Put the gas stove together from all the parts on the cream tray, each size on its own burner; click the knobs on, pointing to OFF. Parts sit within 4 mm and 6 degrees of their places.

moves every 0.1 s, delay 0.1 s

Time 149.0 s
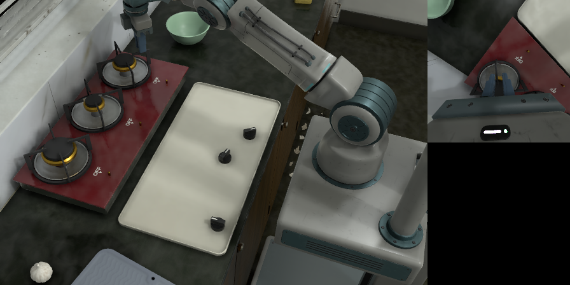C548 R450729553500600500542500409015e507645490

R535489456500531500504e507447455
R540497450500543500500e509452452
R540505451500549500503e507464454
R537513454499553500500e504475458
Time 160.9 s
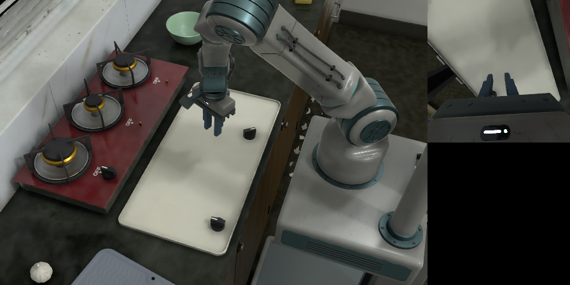C548 R508746490500600500442500581025e512617438

R554513529500534499500
R546514525500521499500
R532515517500510500500
R519514510
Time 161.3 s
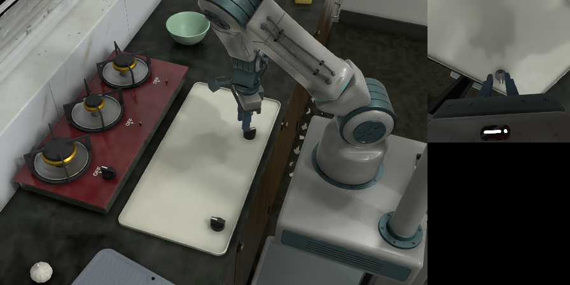C548 R527752500500600500474500597025e509621453

R508509504
hold
hold
hold
hold
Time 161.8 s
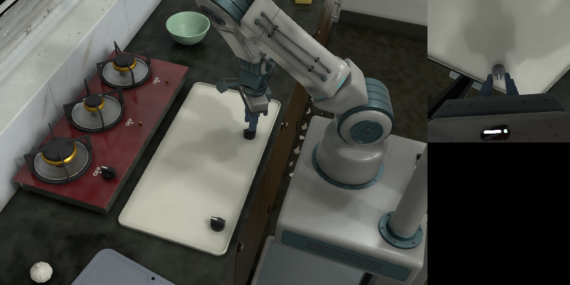C548 R529754501500600500474500597025e508623456

hold
R499500499
hold
hold
hold
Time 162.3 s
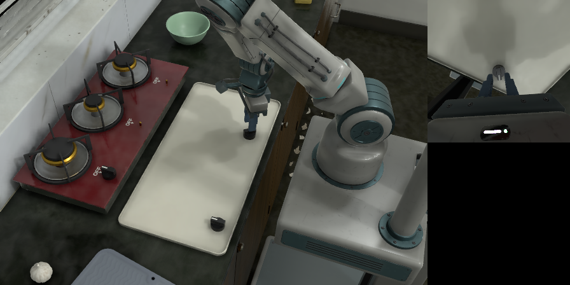C548 R528754501500600500474500596025e508623456

R499509500500499500500
R499517500500497500500
R499519500
R500514500
hold
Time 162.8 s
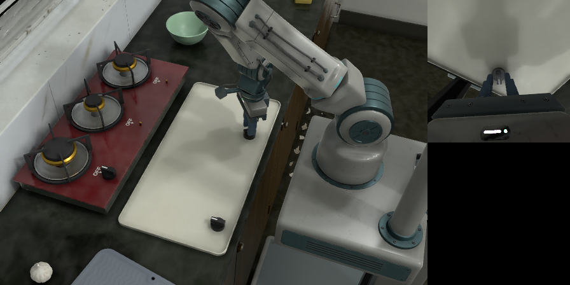C548 R528760501500600500471500596025e505628459

R500502500
hold
R500500500500500500474
hold
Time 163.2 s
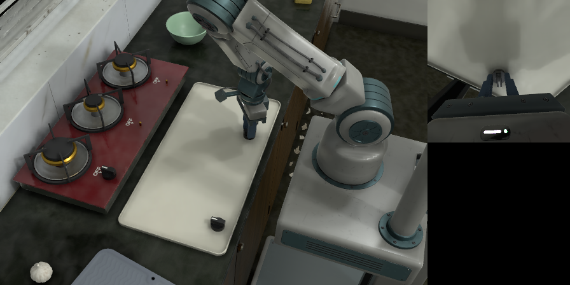C548 R528761500500600500471500596024e504628459

hold
hold
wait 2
R501490500e504492493
R500479500
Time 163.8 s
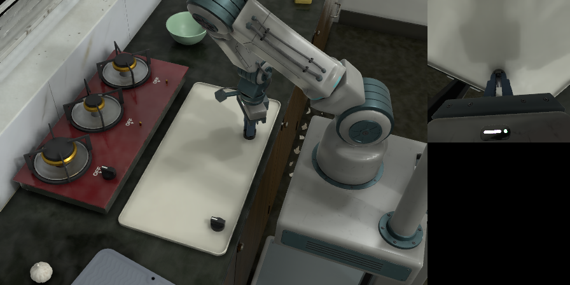C548 R528760501500600500471500596010e505628458

R495474500
R487477500500497500500
R471480500500485499500
R457482500500471499500
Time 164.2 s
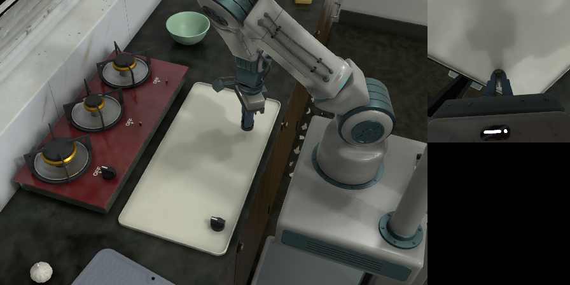C548 R523750501500600500464500593010e510620451

R451484500501459500500
R452486500500453500500e503496486
R456486500500451500500e503496491
R459487500500451500500e503496496
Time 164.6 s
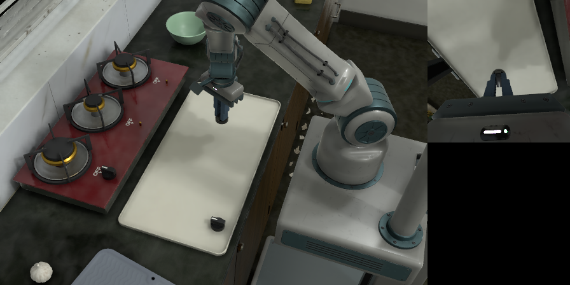C548 R504744500501600500417501555010e511618444

R461488500500451501500e503496500
R462488500499451501500
R462488500499451500500
R462488501500451500500
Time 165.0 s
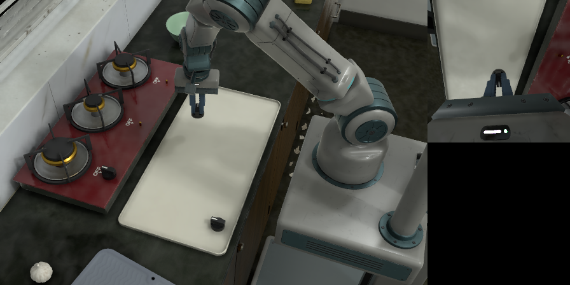C548 R488739500500600500401500489010e512617445

R461490501500451500500
R459492500500451501500e497504508
R455495500500450500500
R452499500500452500500
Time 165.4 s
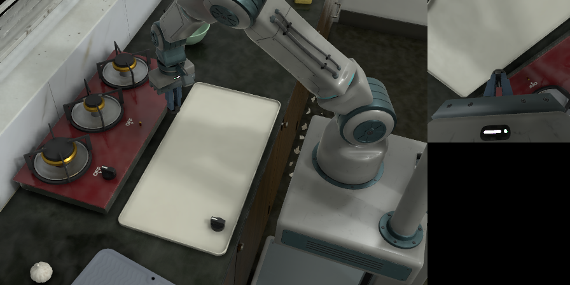C548 R471736500500600500431500428010e511618448

R452505500500461500500
R456511500500472501500
R468514500500485501500
R481514500500494500500
